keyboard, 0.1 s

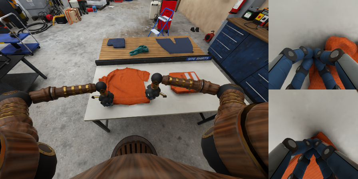R 162 767 435, 0 100 0, -99 0 -11, 0, tips 0 -10 179, 8 0 183, -1 9 181, -12 2 181. L -247 816 398, 0 100 0, -78 0 63, 6, tips 0 11 180, 13 0 180, 0 -14 180, -15 0 180. Base. Head -5 55. Camera 836, 0 82 57, 100 0 0

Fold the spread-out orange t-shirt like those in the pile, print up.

L> x6 thumb 0 -2 1 index -2 0 0 middle 0 2 0
